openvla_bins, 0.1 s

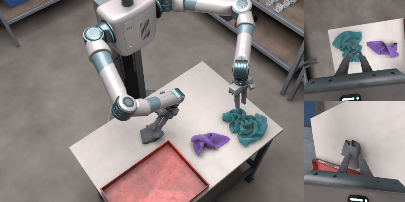R 29 154 1877, -40 70 60, 79 -6 60, 33. L 483 17 1757, 19 69 70, -79 53 -31, 37. Base. Camera 1690, -6 -57 -82

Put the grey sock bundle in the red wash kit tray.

126 124 121 132 135 123 106 128 128 128 128 128 128 73 128 128 128
